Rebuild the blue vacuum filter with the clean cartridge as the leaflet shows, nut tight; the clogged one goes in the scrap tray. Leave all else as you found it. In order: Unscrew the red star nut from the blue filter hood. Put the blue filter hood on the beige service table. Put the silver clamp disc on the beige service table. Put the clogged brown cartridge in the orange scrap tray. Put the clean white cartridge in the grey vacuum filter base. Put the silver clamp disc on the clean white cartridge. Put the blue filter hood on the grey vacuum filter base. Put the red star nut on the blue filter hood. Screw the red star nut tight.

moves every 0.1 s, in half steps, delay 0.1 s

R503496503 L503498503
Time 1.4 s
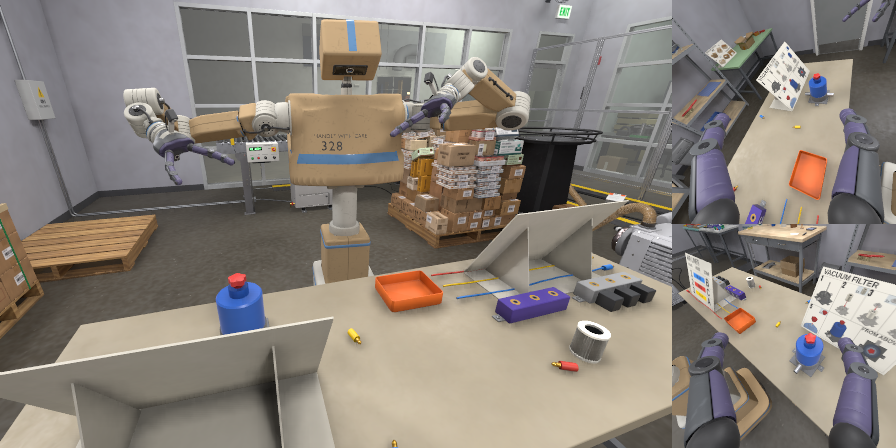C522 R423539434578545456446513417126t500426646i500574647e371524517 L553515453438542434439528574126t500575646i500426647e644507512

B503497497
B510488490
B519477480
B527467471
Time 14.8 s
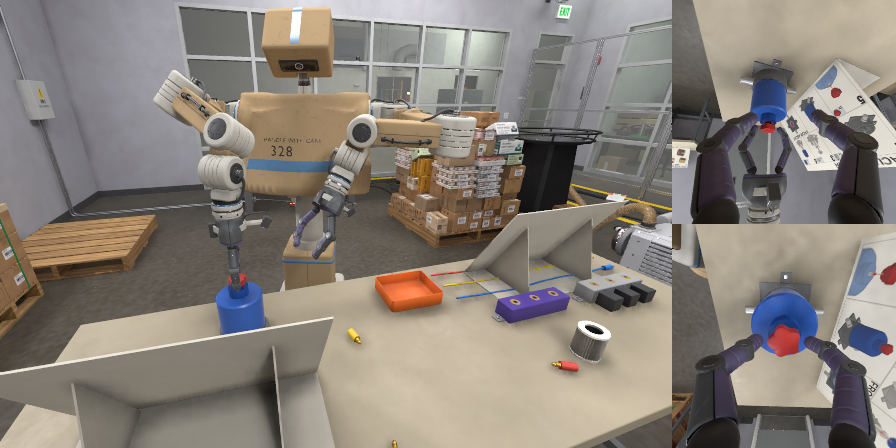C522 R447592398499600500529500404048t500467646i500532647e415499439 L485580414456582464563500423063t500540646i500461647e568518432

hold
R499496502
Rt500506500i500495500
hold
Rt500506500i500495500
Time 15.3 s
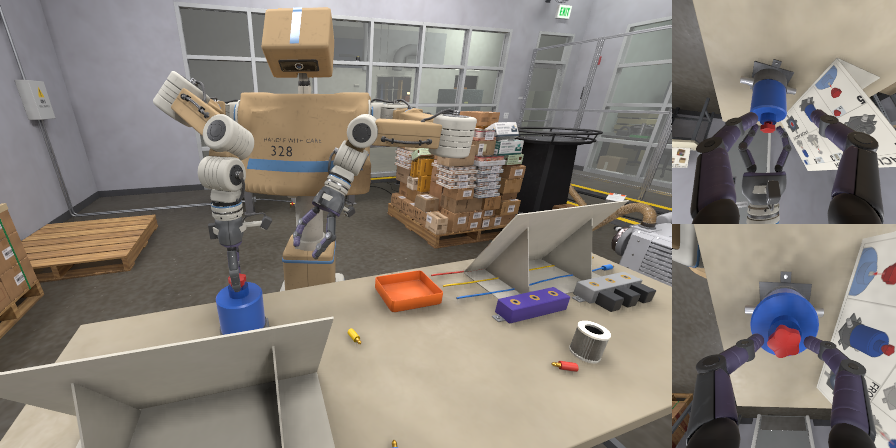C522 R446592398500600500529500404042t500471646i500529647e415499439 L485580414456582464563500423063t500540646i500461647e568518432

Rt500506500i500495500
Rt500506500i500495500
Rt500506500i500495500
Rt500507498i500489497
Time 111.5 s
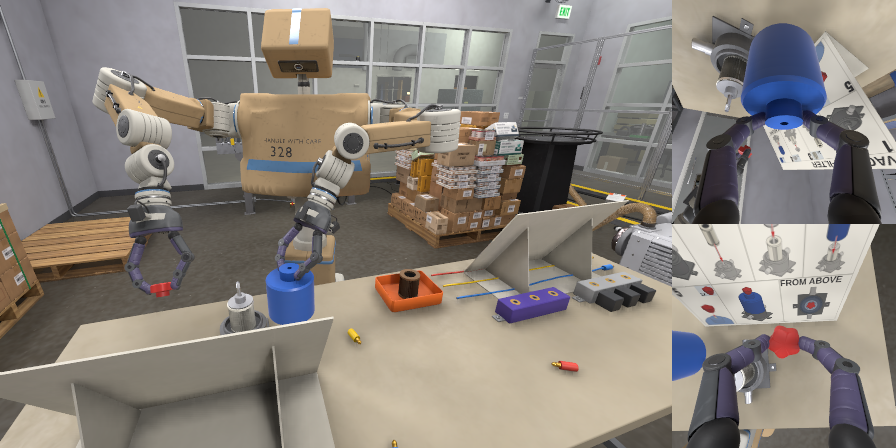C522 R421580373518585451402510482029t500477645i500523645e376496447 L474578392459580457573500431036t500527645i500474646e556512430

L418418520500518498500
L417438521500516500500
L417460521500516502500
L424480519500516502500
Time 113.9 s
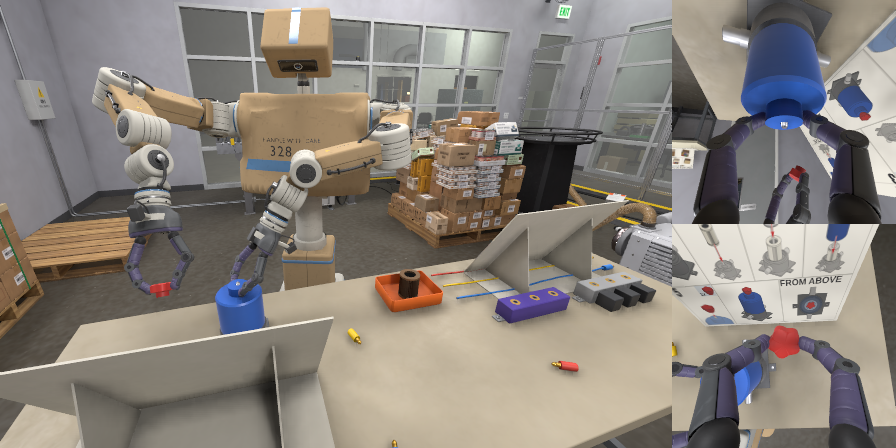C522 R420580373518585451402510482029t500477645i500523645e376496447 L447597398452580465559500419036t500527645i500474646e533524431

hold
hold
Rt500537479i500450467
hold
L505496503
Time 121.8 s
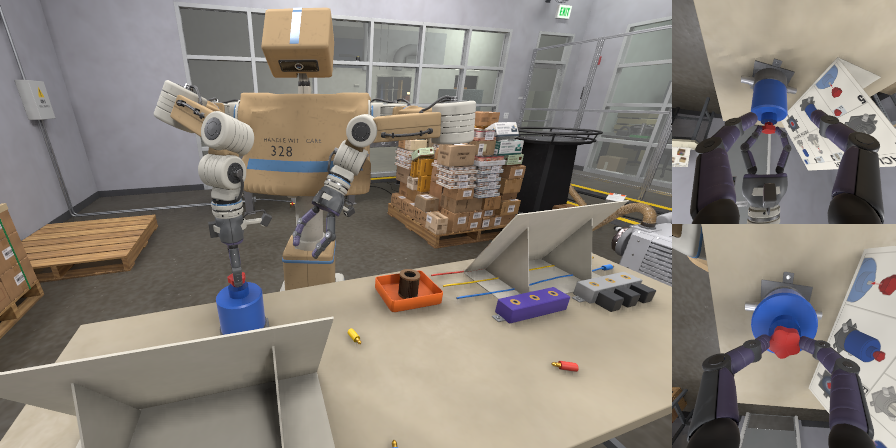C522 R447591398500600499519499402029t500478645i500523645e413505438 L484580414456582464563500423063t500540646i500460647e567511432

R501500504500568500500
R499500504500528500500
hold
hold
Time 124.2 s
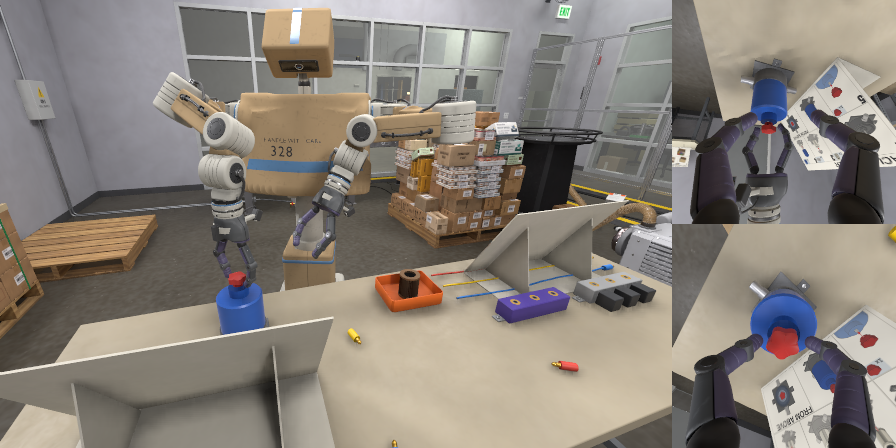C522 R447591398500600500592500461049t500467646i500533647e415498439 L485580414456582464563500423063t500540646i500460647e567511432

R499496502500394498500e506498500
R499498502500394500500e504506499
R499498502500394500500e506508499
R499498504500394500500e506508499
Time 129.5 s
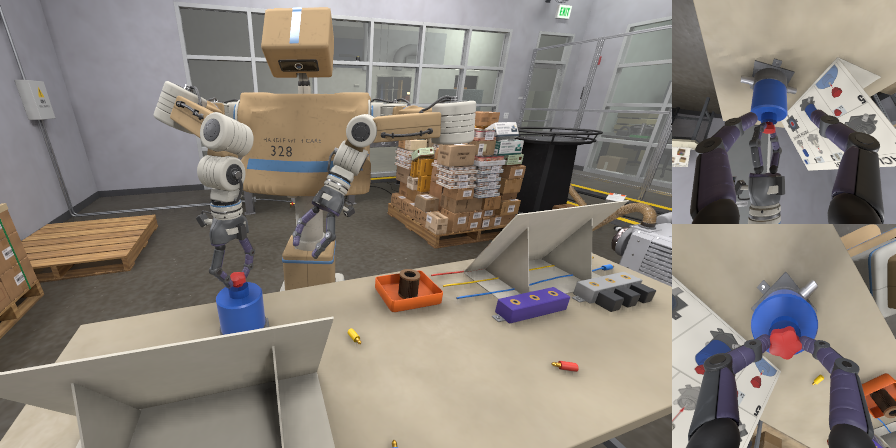C522 R446591398500600500564500577029t500478645i500524646e414503438 L484580414456582464563500423063t500540646i500460647e567511432

R501496506500614500500e504506499
R501496506500612500500e504506499
R501496506500614500500e506500500
R501496504500612498500e504496501
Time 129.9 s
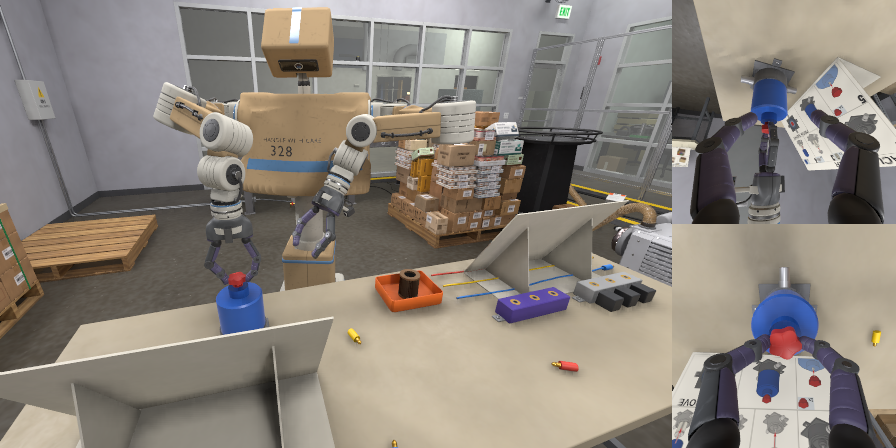C522 R446591398500600500600500504029t500478645i500524646e414504438 L484580414456582464563500423063t500540646i500460647e567511432

R501496504500610498500
R501496504500614500500e508506500
R501496504500612500500e511498501
R500496502500614500500e506500500
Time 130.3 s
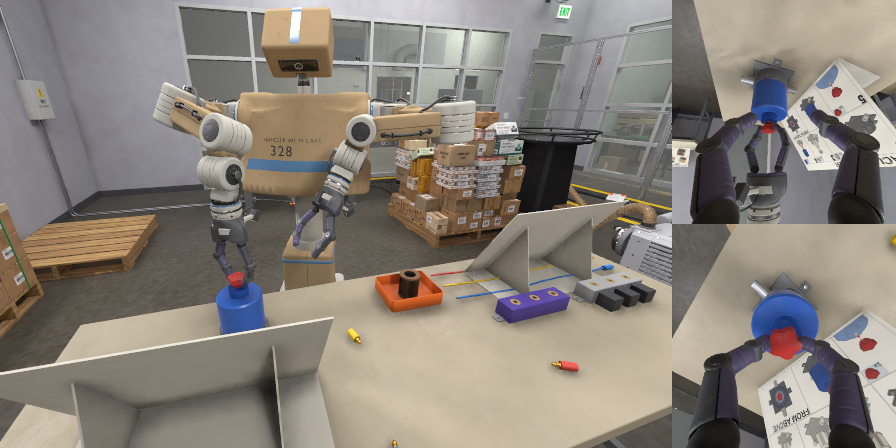C522 R447591398500600500572500431029t500478645i500524646e414503438 L484580414456582464563500423063t500540646i500460647e567511432

R500496502500614500500e504506499
R500496502500614500500e508504500
R500496502498606500500
R499496502498570500500
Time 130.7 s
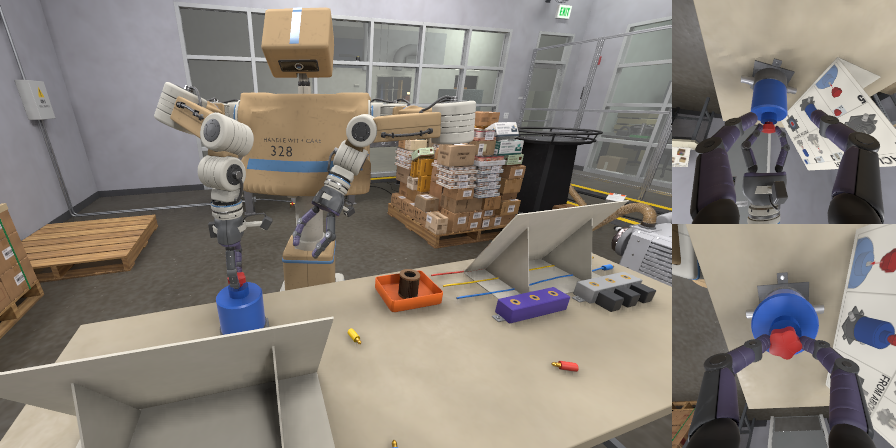C522 R447591398500600500499500400029t500478645i500524646e414504438 L485580414456582464563500423063t500540646i500460647e567511432

hold
R499496502500504500500
hold
hold
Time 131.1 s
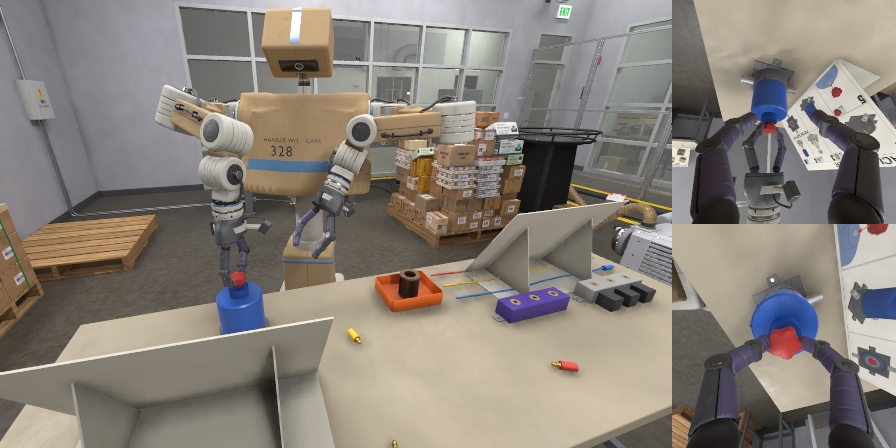C522 R447591398500600500487500401031t500477645i500524646e414505438 L484580414456582464563500423063t500540646i500460647e567511432

Rt500529486i500457477
Rt500510496i500483495
Rt500499500i500501500
Rt500497500i500503500
Rt500496500i500505500
Rt500492500i500508500
Rt500491500
Rt500495500i500504500
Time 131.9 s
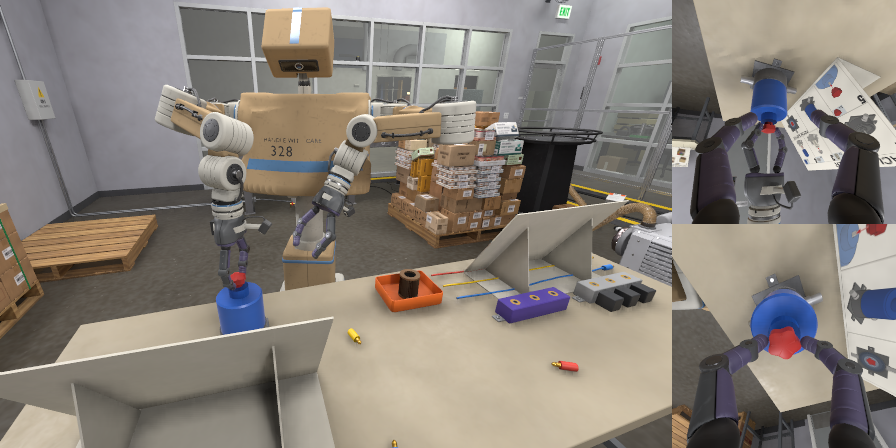C522 R447591398500600500488500401043t500470646i500530647e414505438 L485580414456582464563500423063t500540646i500460647e567511432

hold
hold
R497498505500492500500
R497498505500454500500
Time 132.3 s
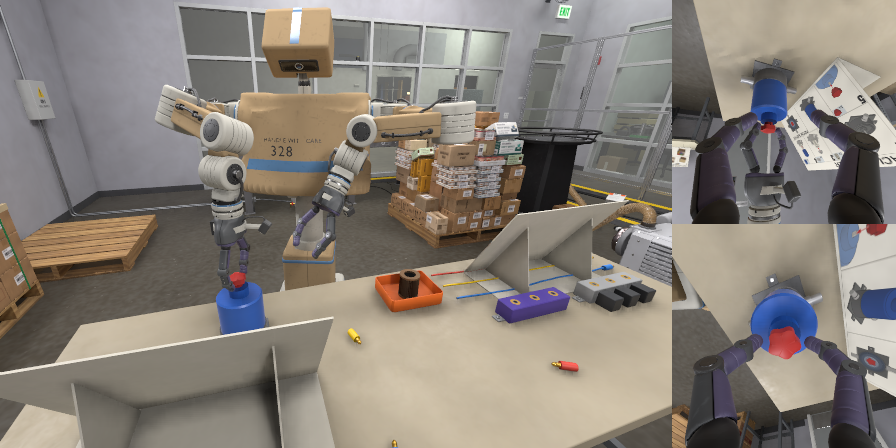C522 R447591398500600500490500401049t500467646i500532646e414505438 L485580414456582464563500423063t500540646i500460647e567511432

R499496504500412500500
R501496504500392498500e509478504
R499496504500390498500
R497496505500388500500
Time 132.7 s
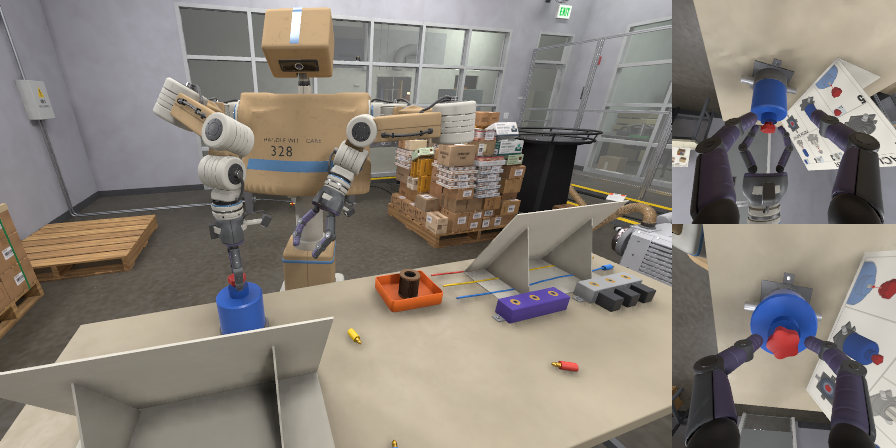C522 R447591398500600500558500418049t500467646i500532646e414501438 L485580414456582464563500423063t500540646i500460647e567511432

R499498502500386500500
R499498504500388500500
R499496504500386500500e507494502
R499496502500388500500e502506500
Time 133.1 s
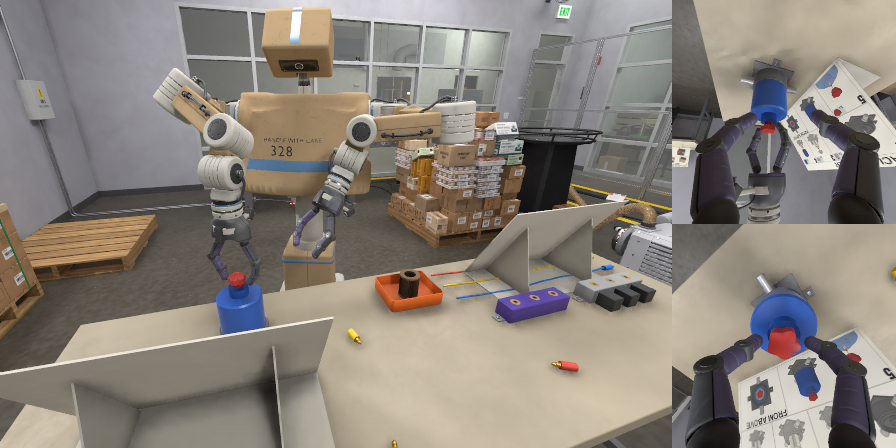C522 R447591398500600500599500488049t500467646i500532646e415497439 L485580414456582464563500423063t500540646i500460647e567511432

R497498503500388500500
R497498505500390500500e508502500
R499498504500386500500e506508499
R501498504500388500500
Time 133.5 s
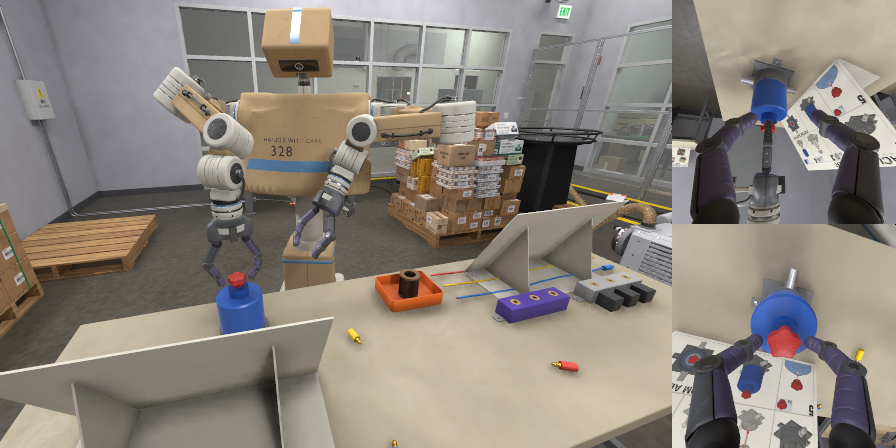C522 R447591398500600500577500564049t500467646i500532646e416498439 L485580414456582464563500423063t500540646i500460647e567511432

R499498502500386500500e506504500
R499496502500388500500e504508499
R497498503500386500500e500510498
R499498504500388500500
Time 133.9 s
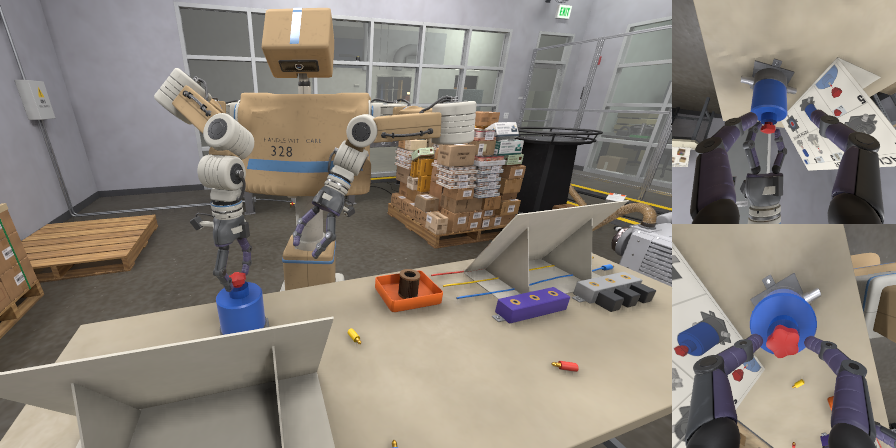C522 R447591398500600500504500600049t500467646i500532646e416498439 L485580414456582464563500423063t500540646i500460647e567511432

R499498504500386500500e502506500
R499496504500386500500
R497498503500388500500e502504500
R499496502500386500500e502504500
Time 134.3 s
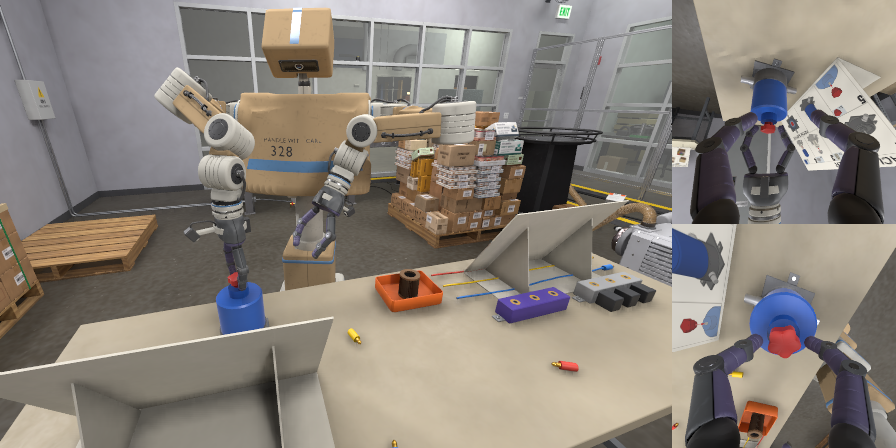C522 R447591398499600500428499570049t500467646i500532646e416497439 L485580414456582464563500423063t500540646i500460647e567511432

R499498504500388498500e504504499
R499498504500386500500e502504500
R499498504500386500500e502506500
R499496504500386500500e502506500
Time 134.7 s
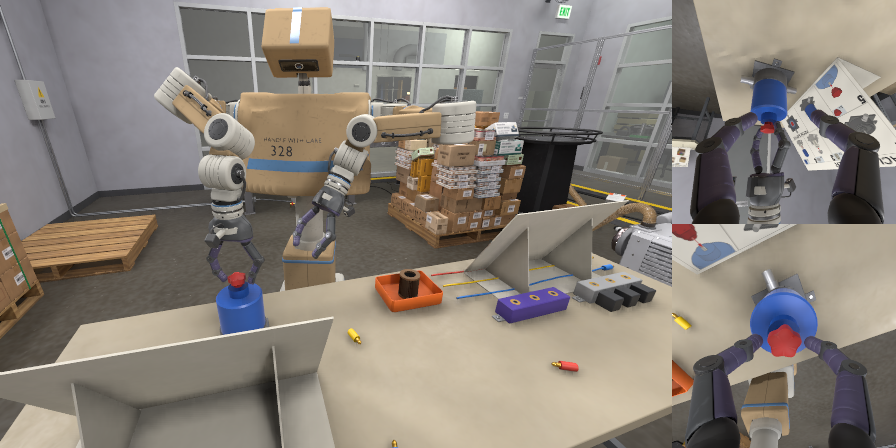C522 R447591398500600500400500495049t500467646i500532646e416497439 L485580414456582464563500423063t500540646i500460647e567511432

R497498503500386500500
R497498503500386500500
R499496504500396500500
R499496504500432500500
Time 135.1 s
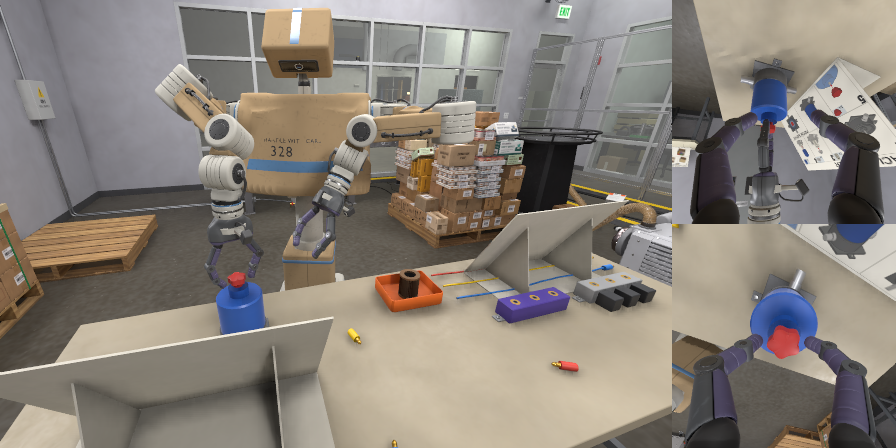C522 R447591398499600500436499423049t500467646i500532646e417494440 L485580414456582464563500423063t500540646i500460647e567511432

R499496502500476498500
hold
hold
Rt500504500i500495500
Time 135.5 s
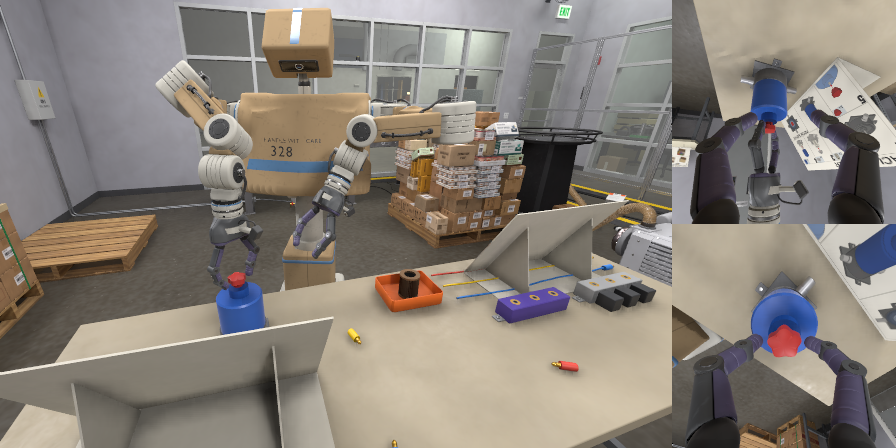C522 R447591398500600500444500417049t500467646i500532646e417494440 L485580414456582464563500423063t500540646i500460647e567511432

hold
Rt500504500
Rt500504500i500495500
Rt500504500i500495500
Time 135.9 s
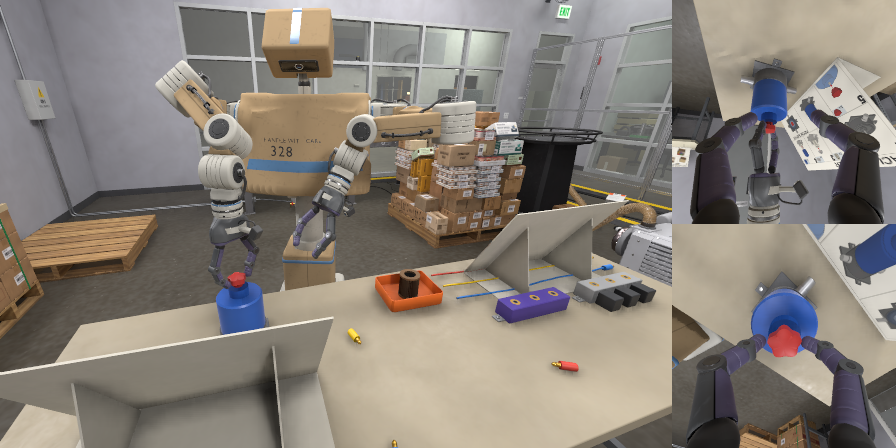C522 R447591398500600500444500417040t500471646i500527646e417494440 L485580414456582464563500423063t500540646i500460647e567511432

Rt500504500i500495500
Rt500504501i500501500
R499498504t500499500i500499499
Rt500514496i500477492
Rt500528487i500457478
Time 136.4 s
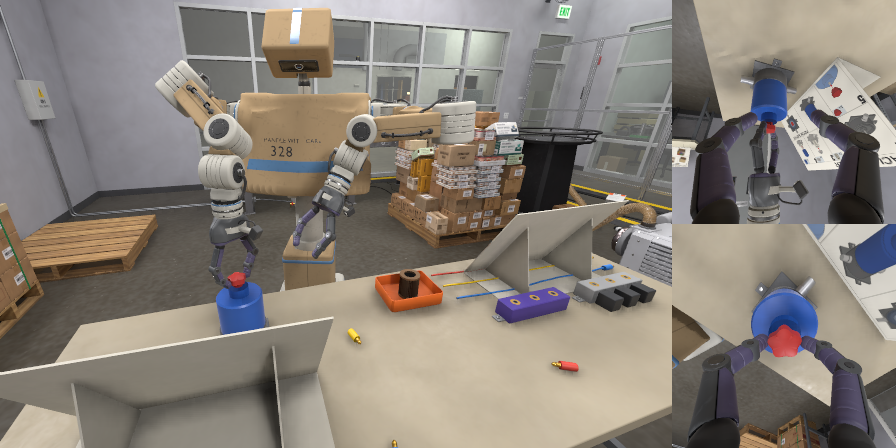C522 R447591398500600500444500417034t500475646i500525646e417494440 L485580414456582464563500423063t500540646i500460647e567511432

R499498504500506500500t500538479i500447465
R499498504500542500500i500449466
R499496504500582500500i500448465
R499496502500602500500
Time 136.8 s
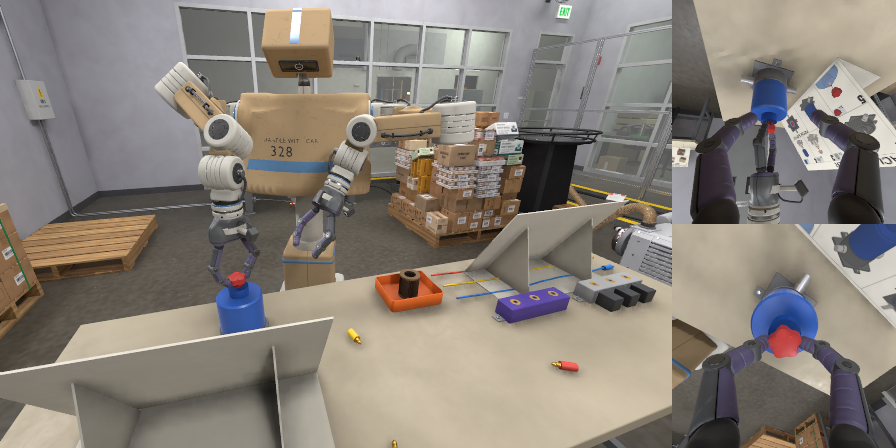C522 R447591398500600500422500437029t500478645i500523646e416496440 L485580414456582464563500423063t500540646i500460647e567511432

R499496502500606500500
R499496504500608500500
R499496504500606500500
R499496504500606500500
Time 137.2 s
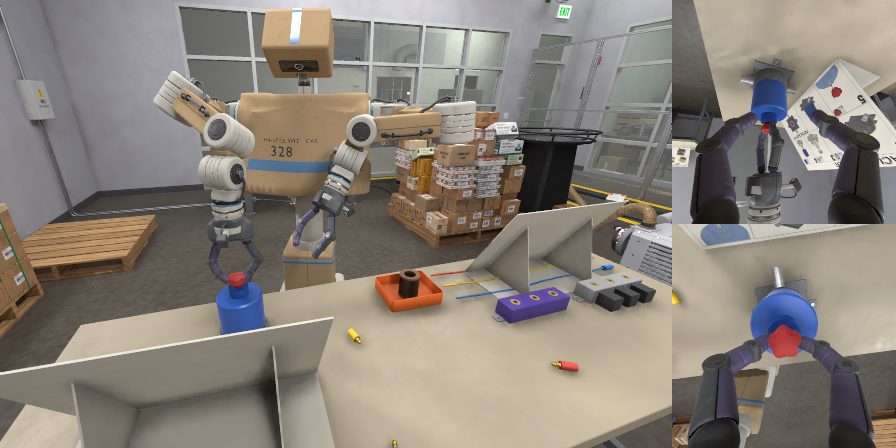C522 R447591398500600500400500510029t500477645i500523646e415500439 L485580414456582464563500423063t500540646i500460647e567511432

R499496504500606500500
R499496504500608500500
R497496505500608500500e506514499
R499498504500606500500e504504499
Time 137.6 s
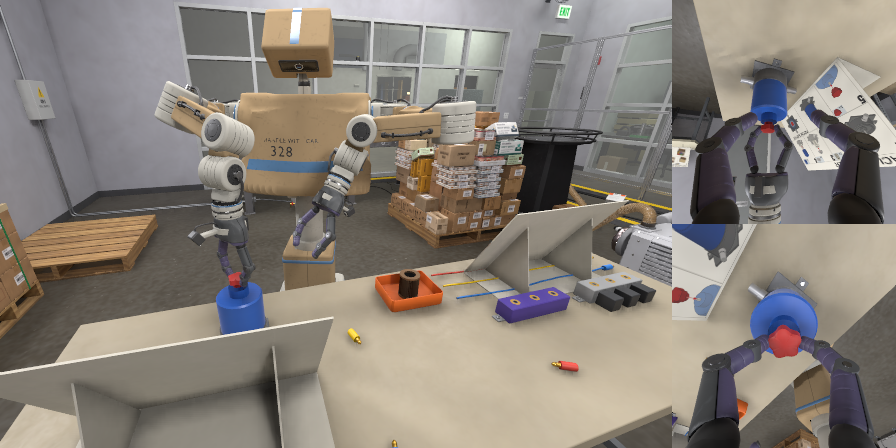C522 R447591398500600500436500577029t500477645i500523646e414504438 L485580414456582464563500423063t500540646i500460647e567511432

R499496504500606500500e506500500
R500496506500606500500e506502500
R500496506500608500500e506502500
R500496506500604500500
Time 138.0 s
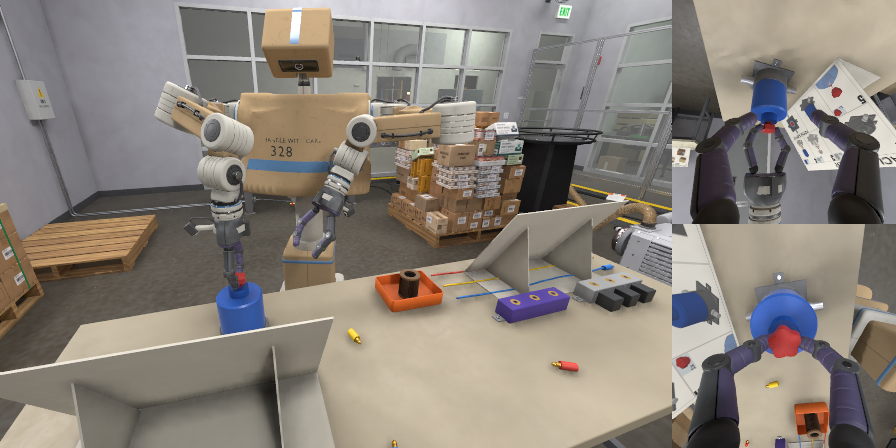C522 R447591398500600501509499600029t500477645i500523646e414504438 L484580414456582464563500423063t500540646i500460647e567511432

R500496506500606500500e502504500
R500496506500606500500e504496501
R500496506500606500500e504496501
R499498504500606500500
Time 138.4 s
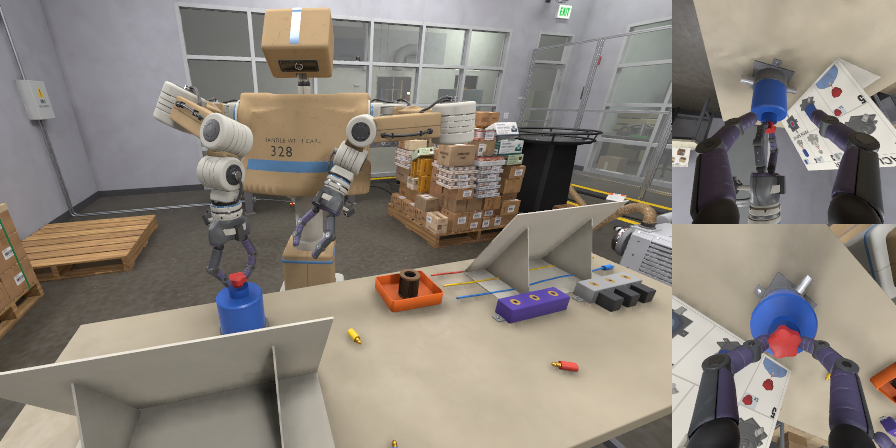C522 R447591398500600500575500566029t500477645i500523646e414503438 L484580414456582464563500423063t500540646i500460647e567511432

R499498504500608500500e508506500
R500496506500604500500e504496501
R501496504500604500500e506500500
R501498504500604500500
